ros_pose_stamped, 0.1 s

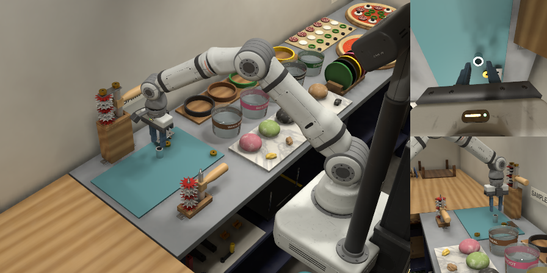R 654 204 79, -1 0 -100, 100 2 -1, 34. Base. Camera -379 1094 1190, 53 -58 -63, -74 -68 0
pose: {position: {x: 0.6542, y: 0.2036, z: 0.0787}, orientation: {x: -0.700, y: -0.714, z: 0.002, w: 0.003}}
gripper: {position: 0.0336}
base: {forward: 0.0000, left: 0.0000, turn_left: 0.000}

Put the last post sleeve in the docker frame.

pose: {position: {x: 0.6544, y: 0.2037, z: 0.0714}, orientation: {x: -0.700, y: -0.714, z: 0.002, w: 0.003}}
base: {forward: 0.0001, left: 0.0000, turn_left: 0.000}
